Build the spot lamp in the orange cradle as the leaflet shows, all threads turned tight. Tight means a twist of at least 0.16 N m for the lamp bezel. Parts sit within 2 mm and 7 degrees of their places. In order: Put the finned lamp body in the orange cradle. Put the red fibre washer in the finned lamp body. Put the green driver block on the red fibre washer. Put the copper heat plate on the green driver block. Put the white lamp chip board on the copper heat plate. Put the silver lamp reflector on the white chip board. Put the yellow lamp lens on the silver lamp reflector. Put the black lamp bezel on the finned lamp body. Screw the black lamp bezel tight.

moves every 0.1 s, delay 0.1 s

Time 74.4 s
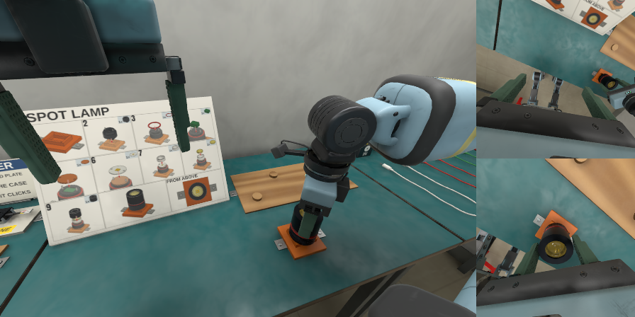C533 R538579313500600500544500590063e615521304 L472526289500600499589500547110e418505246

hold
hold
R500500500500503500500
R500500500500522500492
R500500500499541500500
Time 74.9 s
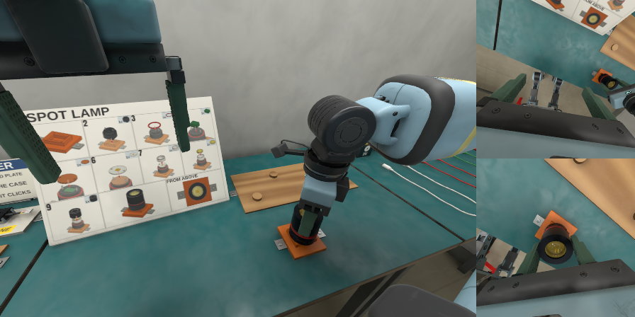C533 R538579313500600500546500589058e615521304 L472526289500600499589500547110e418505246

R500500500499550500500
R500500500499552500500e499497499
R500500499500552500500
R500501499499552500500
R500501500499552500500
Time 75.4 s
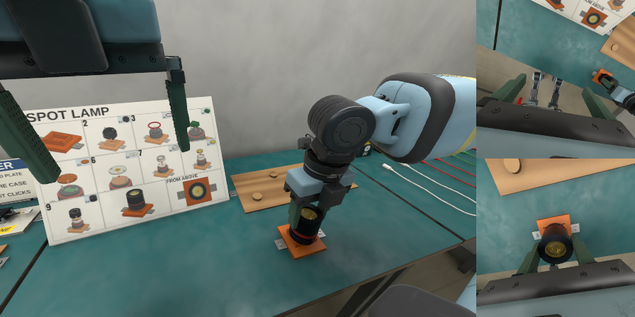C533 R538578313500600500598500521057e615518303 L472526289500600499589500547110e418505246

R500500500499552500500e499497499
R500501500499552500500
R500501500499552500500
R500501500499552500500
R500501500499552500500e500495498
